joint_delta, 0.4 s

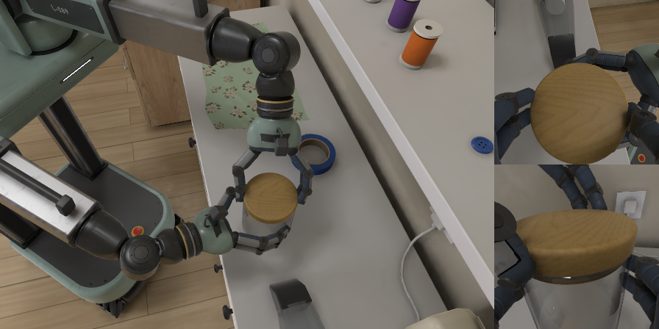R joints -4 74 144 86 -53 -11, 715 74 934, 51 83 -21, 85 -52 0, 91, tips 0 -57 146, 12 51 147, -12 52 147. L joints 3 95 178 29 -79 28, 717 85 987, 29 -46 -84, -84 -54 0, 91, tips 0 58 145, 12 -51 146, -12 -51 146. Torso joints 632. Camera 831 -211 1550, -28 48 -83, 86 51 1

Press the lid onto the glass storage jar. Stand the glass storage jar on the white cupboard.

R501501499500499501485t500535497i500471497m500471497 L499503500498496502485t500463497i500528498m500528498
